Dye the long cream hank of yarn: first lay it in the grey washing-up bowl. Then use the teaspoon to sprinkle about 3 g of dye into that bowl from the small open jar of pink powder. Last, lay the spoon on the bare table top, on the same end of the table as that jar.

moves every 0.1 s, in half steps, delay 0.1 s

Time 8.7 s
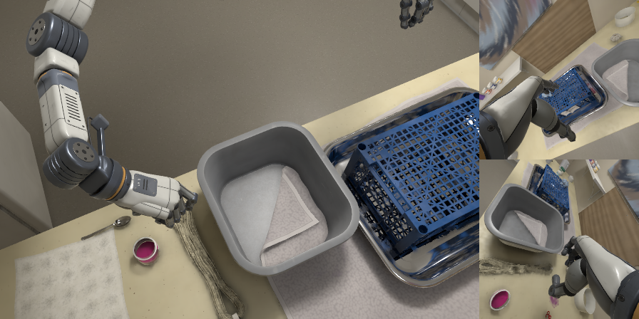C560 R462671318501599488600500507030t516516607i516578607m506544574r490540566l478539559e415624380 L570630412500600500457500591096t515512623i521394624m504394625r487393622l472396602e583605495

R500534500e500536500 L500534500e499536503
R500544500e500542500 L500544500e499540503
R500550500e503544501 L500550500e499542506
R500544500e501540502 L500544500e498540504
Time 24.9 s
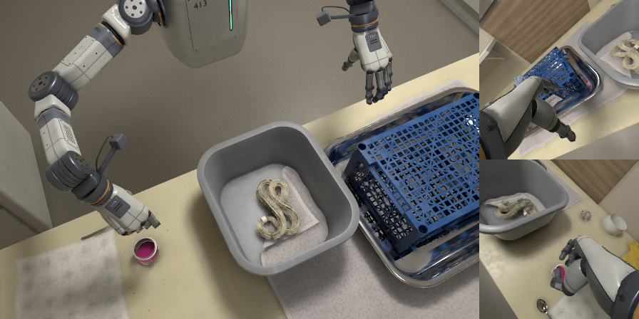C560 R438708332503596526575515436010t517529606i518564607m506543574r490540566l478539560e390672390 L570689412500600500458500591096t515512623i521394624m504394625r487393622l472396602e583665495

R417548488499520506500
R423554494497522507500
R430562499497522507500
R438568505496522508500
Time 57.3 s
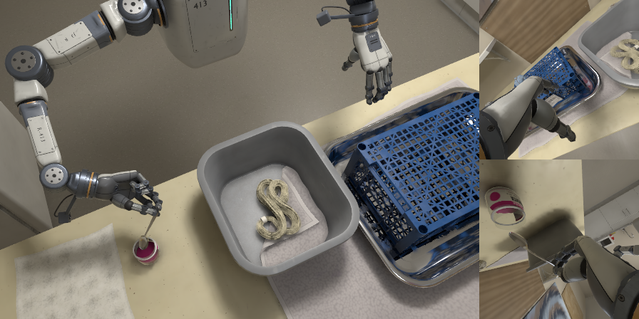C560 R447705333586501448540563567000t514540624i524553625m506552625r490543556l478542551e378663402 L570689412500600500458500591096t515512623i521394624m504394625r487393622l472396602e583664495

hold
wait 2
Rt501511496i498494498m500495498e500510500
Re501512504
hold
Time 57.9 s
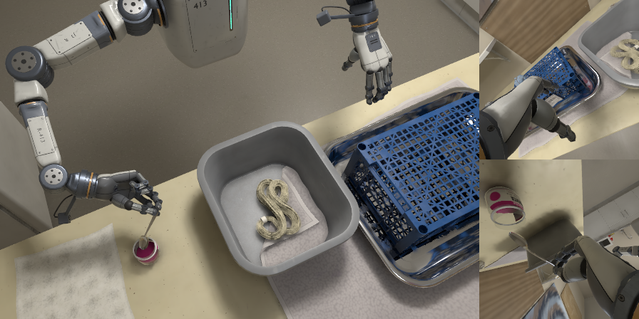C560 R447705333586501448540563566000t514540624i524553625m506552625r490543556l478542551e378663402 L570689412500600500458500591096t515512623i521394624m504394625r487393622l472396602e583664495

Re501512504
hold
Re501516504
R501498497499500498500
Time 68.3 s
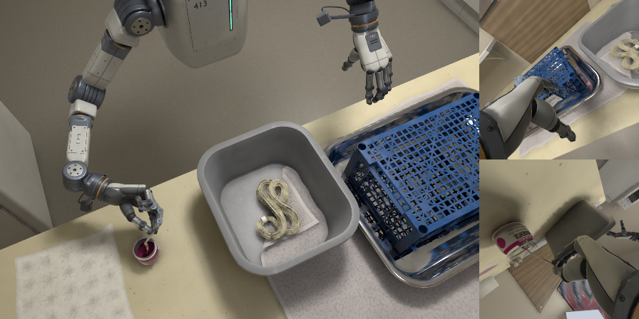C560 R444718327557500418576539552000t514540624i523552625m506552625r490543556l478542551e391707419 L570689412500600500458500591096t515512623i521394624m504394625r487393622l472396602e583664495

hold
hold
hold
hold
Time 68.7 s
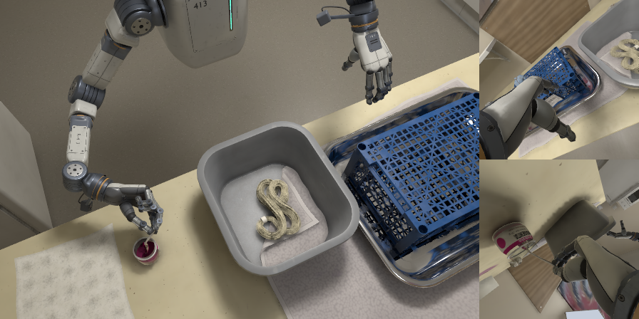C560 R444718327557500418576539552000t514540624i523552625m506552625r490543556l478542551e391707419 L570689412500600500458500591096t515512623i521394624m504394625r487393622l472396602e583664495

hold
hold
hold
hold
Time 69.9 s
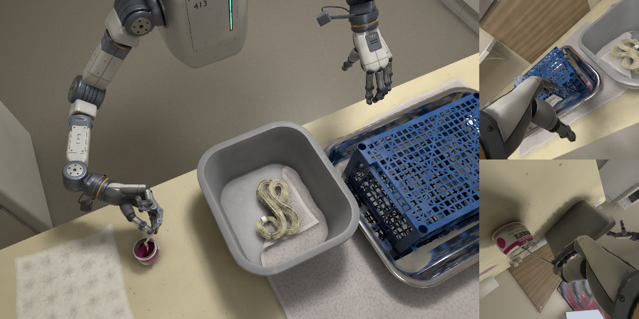C560 R444718327557500418576539552000t514540624i523553625m506552626r490543556l478542551e391707419 L570689412500600500458500591096t515512623i521394624m504394625r487393622l472396602e583664495

hold
hold
hold
hold
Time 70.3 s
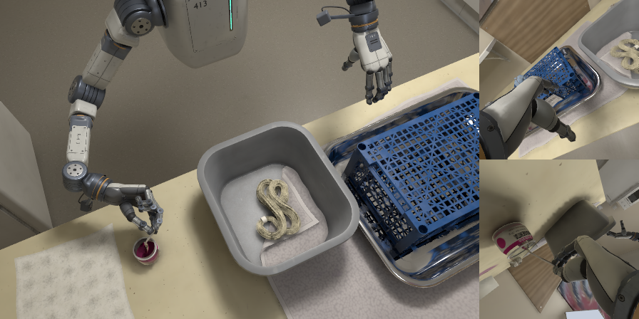C560 R444718327557500418576539552000t514540624i523553625m506552626r490543556l478542551e391707419 L570689412500600500458500591096t515512623i521394624m504394625r487393622l472396602e583664495

hold
hold
hold
hold
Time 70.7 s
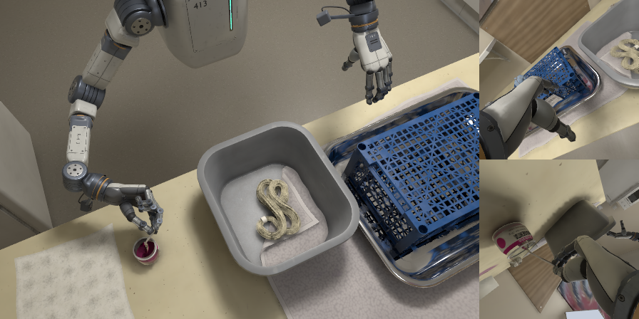C560 R444718327557500418576539552000t514540624i523553625m506552626r490543556l478542551e391707419 L570689412500600500458500591096t515512623i521394624m504394625r487393622l472396602e583664495

hold
hold
hold
hold
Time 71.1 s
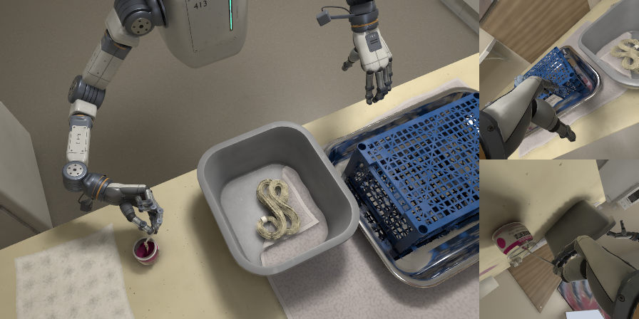C560 R444718327557500418576539552000t514540624i523553625m506552626r490543556l478542551e391707419 L570689412500600500458500591096t515512623i521394624m504394625r487393622l472396602e583664495

hold
hold
hold
hold
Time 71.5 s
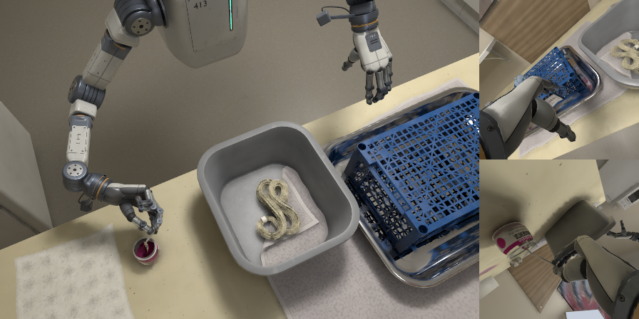C560 R444718327557500418576539552000t514540624i523553625m506552626r490543556l478542551e391707419 L570689412500600500458500591096t515512623i521394624m504394625r487393622l472396602e583664495

hold
hold
hold
hold
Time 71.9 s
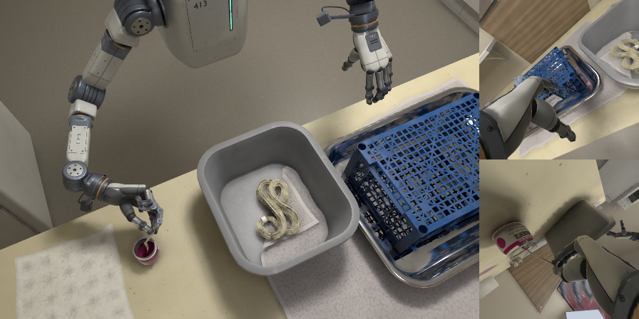C560 R444718327557500418576539552000t514540624i523553625m506552626r490543556l478542551e391707419 L570689412500600500458500591096t515512623i521394624m504394625r487393622l472396602e583664495

hold
hold
hold
hold
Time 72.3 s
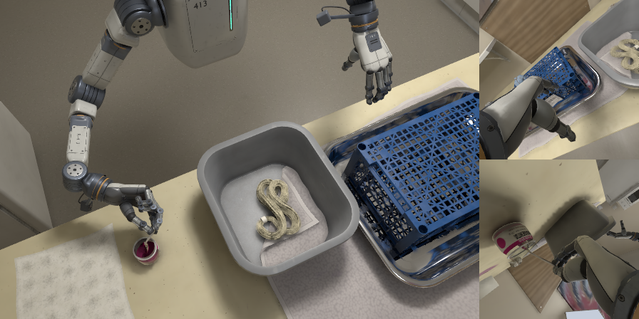C560 R444718327557500418576539552000t514540624i523553625m506552626r490543556l478542551e391707419 L570689412500600500458500591096t515512623i521394624m504394625r487393622l472396602e583664495

hold
hold
hold
hold
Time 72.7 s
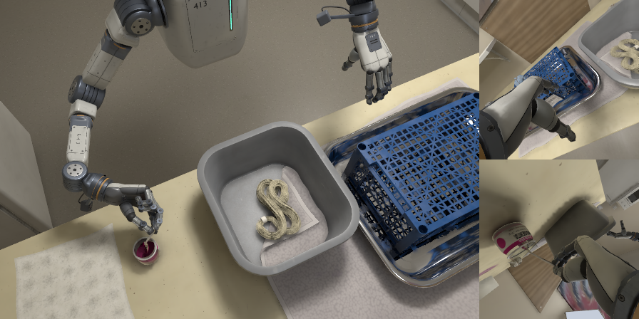C560 R444718327557500418576539552000t514540624i523553625m506552626r490543556l478542551e391707419 L570689412500600500458500591096t515512623i521394624m504394625r487393622l472396602e583664495

hold
hold
hold
hold
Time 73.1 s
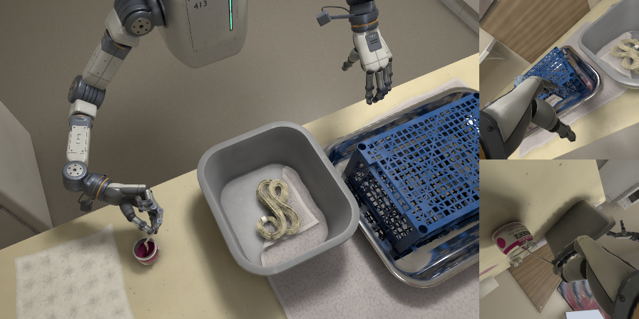C560 R444718327557500418576539552000t514540624i523553625m506552626r490543556l478542551e391707419 L570689412500600500458500591096t515512623i521394624m504394625r487393622l472396602e583664495

hold
hold
hold
hold
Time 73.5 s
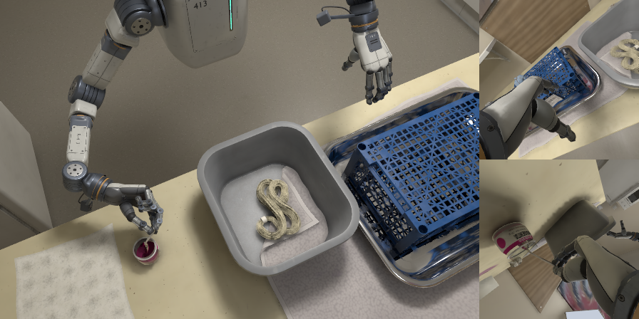C560 R444718327557500418576539552000t514540624i523553625m506552626r490543556l478542551e391707419 L570689412500600500458500591096t515512623i521394624m504394625r487393622l472396602e583664495

hold
hold
hold
hold
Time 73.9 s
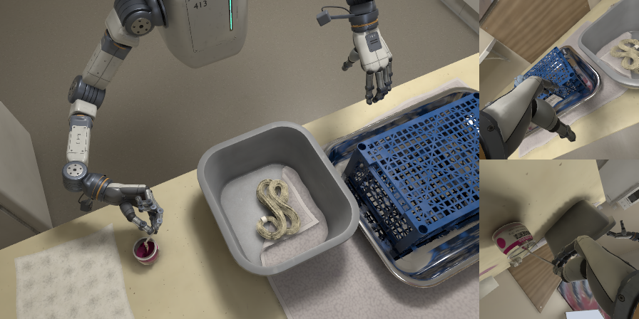C560 R444718327557500417576539552000t514540624i523553625m506552626r490543556l478542551e391707419 L570689412500600500458500591096t515512623i521394624m504394625r487393622l472396602e583664495

hold
hold
hold
hold
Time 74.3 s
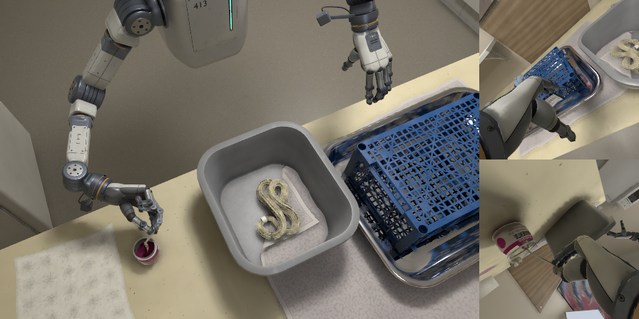C560 R444718327557500418576539552000t514540624i523553625m506552626r490543556l478542551e391707419 L570689412500600500458500591096t515512623i521394624m504394625r487393622l472396602e583664495

hold
hold
hold
R504500499
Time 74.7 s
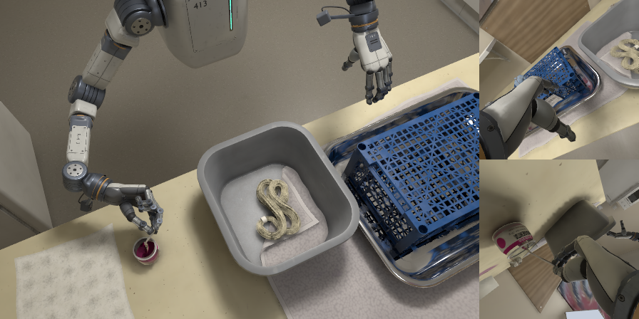C560 R444718327557500418576539552000t514540624i523553625m506552626r490543556l478542551e391707419 L570689412500600500458500591096t515512623i521394624m504394625r487393622l472396602e583664495

R508500502498500501500
R508504502496500505500
R505510504497500509500
R504512507493500514500
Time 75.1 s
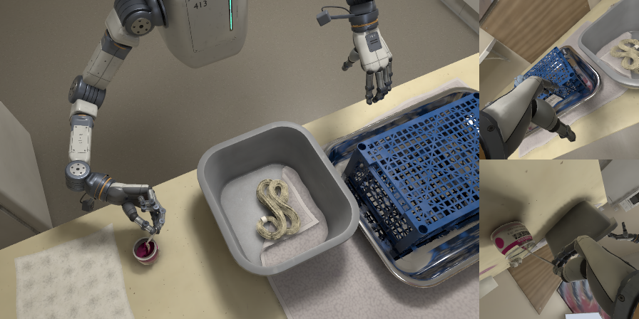C560 R446719327556500417575542551000t514540624i523552625m506552626r490543556l478542551e391707419 L570689412500600500458500591096t515512623i521394624m504394625r487393622l472396602e583664495

R507512507489500519500
R506512506489500519500e496500508
R505510504489500519500
R506512506489500519500
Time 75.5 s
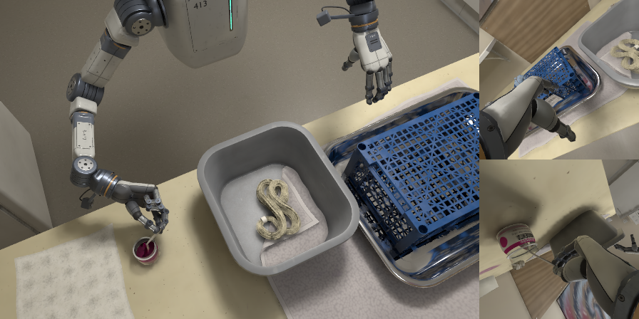C560 R447721328556501417568555548000t514540624i523553625m506552626r490543556l478542551e390707421 L570689412500600500457500591096t515512623i521394624m504394625r487393622l472396602e583664495

R506512506489500519500
R508510504489500519500
R509508506489500519500
R512498507491500518500
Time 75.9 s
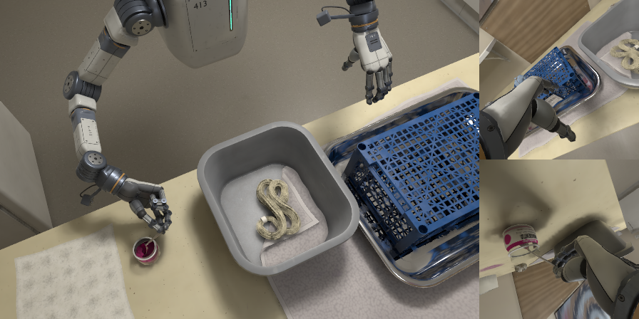C560 R449724329556503417559569542000t514540624i523553625m506552625r490543556l478542551e388705422 L570689412500600500458500591096t515512623i521394624m504394625r487393622l472396602e583664495

R516486506491500518500
R522480507491500518500
R523480509489500519500
R523480509487500523500
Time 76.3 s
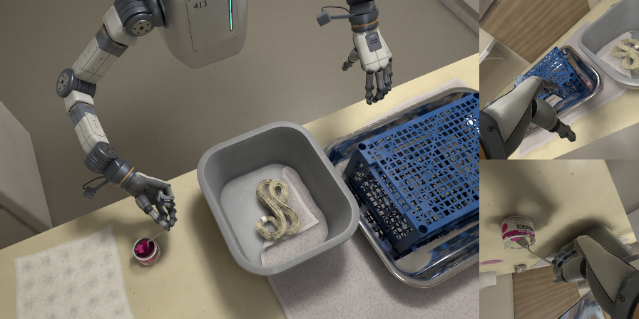C560 R452721331555505417548580536000t514540624i523553625m506552625r490543556l478542551e385702421 L570689412500600500458500591096t515512623i521394624m504394625r487393622l472396602e583664495

R523482509486498526500
R520486508485498527500
R517490508485500527500
R512494507487500521500t501510496
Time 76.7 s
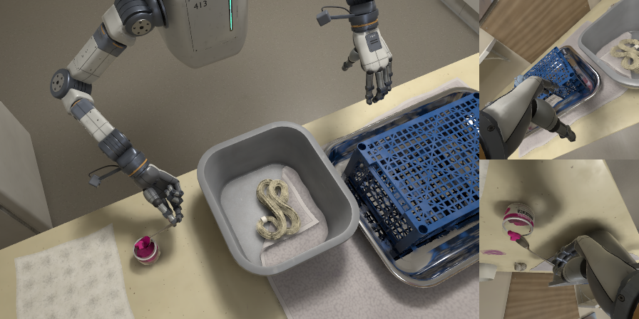C560 R457718332554506416531591527000t514540624i523553625m506552625r490543556l478542551e384699418 L570689412500600500458500591096t515512623i521394624m504394625r487393622l472396602e583664495

R508494504492500513500
R504498502497500507500
hold
hold
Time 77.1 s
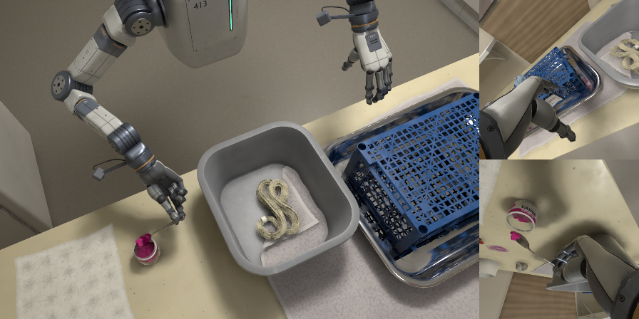C560 R458717333553507416523595522000t514540624i523553625m506552625r490543556l478542551e385699417 L570689412500600500458500591096t515512623i521394624m504394625r487393622l472396602e583664495

hold
hold
R503486493496502505500
R508470483493506512500
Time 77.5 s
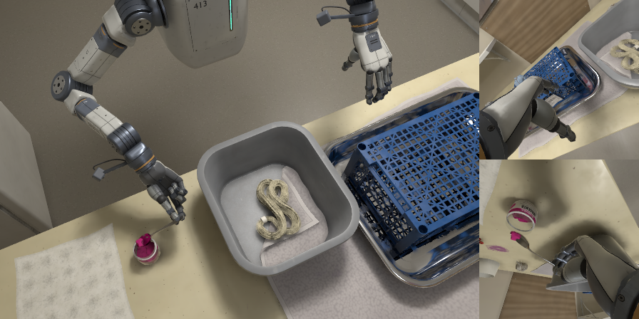C560 R458717333553507416522595522000t514540624i523553625m506552625r490543556l478542551e385699417 L570689412500600500458500591096t515512623i521394624m504394625r487393622l472396602e583664495

R513450472491512518500
R517436464490516524500
R528432459489518527500
R543436456491522526500
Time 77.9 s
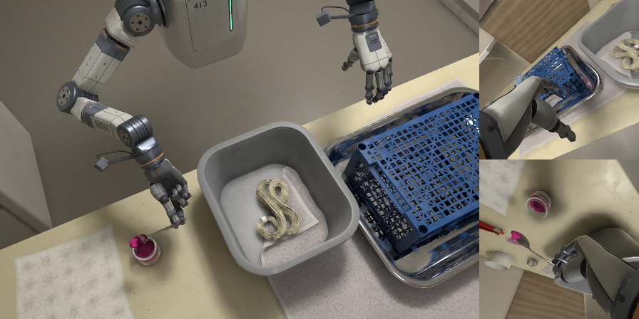C560 R461705326543508410509599513000t514540624i523553625m506552625r490543556l478542551e391699407 L570689412500600500457500591096t515512623i521394624m504394625r487393622l472396602e583664495

R564444459492526524500
R585450465493528522500
R598462484494526516500e622464434
R605472506496524512500e610446445
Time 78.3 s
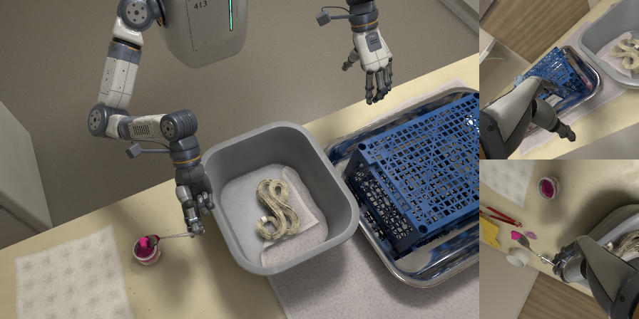C560 R476693318523509403494599508000t514540624i523553625m506552625r490543556l478542551e415697389 L570689412500600500457500591096t515512623i521394624m504394625r487393622l472396602e583664495

R599482529498518508500e595448462
R599490547499512506500e590454476
R595498554499510503500e586458488
R592500558501508502500e584456496
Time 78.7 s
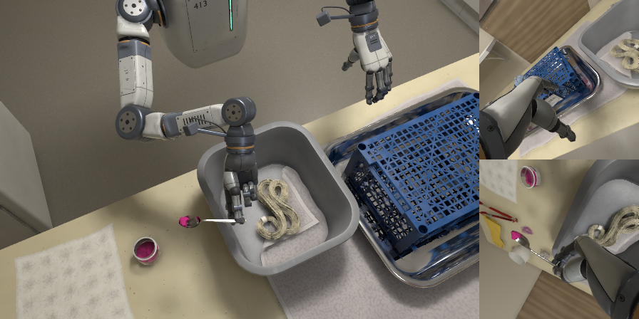C560 R497690324509508401489599507000t514540624i523553625m506552625r490543556l478542551e437686379 L570689412500600500457500591096t515512623i521394624m504394625r487393622l472396602e583664495

R594500560501508502500e589448503
R591500557501508502500e591448513
R592500558504508499500e594450525
R591500557508506494500e587450533
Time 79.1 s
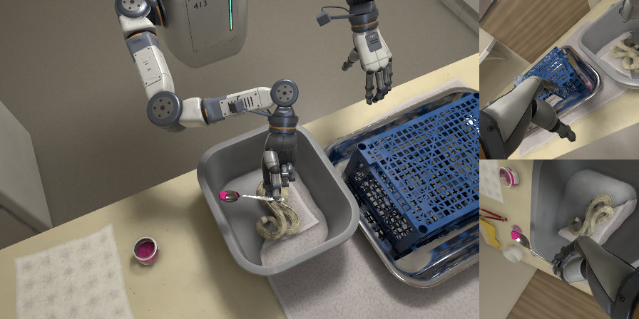C560 R518690337502509400488599508000t514540624i523553625m506552625r490543556l478542551e457675380 L570689412500600500457500591096t515512623i521394624m504394625r487393622l472396602e583664495

R579502546516504484500e565454528
R563504532522504475500e540460519
R549506522525502473500e518468509
R536506514525500473500i499494497m500496498e502474499
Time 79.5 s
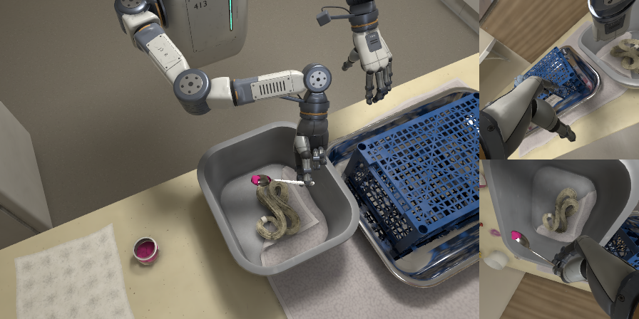C560 R534691346500521402502598521000t514540624i523553625m506552625r490543556l478542551e472665386 L570689412500600500457500591096t515512623i521394624m504394625r487393622l472396602e583665495

R527506508524498472500e491478490
R525506505526500470500e482484488
R522506504527500472500e481484486 Le500504500
R516504502525500473500e474490484
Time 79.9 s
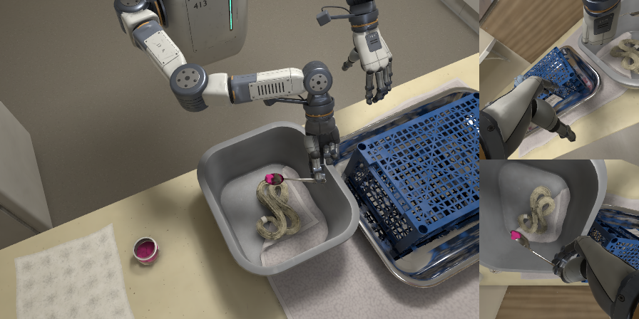C560 R541693348506538408523589539000t515540624i524553625m506552625r490543556l478542551e471660385 L570689412500600500457500591096t515512623i521394624m504394625r487393622l472396602e583664495

R508504497524498472500
R501502494524498472500
R493498490524500472500
R488496486524500472500
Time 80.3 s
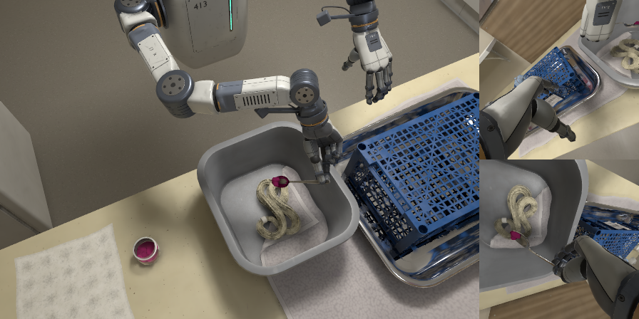C560 R542694348517552416540574554000t515540624i524553625m506552625r490543556l478542551e465661381 L570689412500600500457500591096t515512623i521394624m504394625r487393622l472396602e583665494

R483498482525500473500
R480496482525500473500
R479496480524500472500
R480498482523500473500
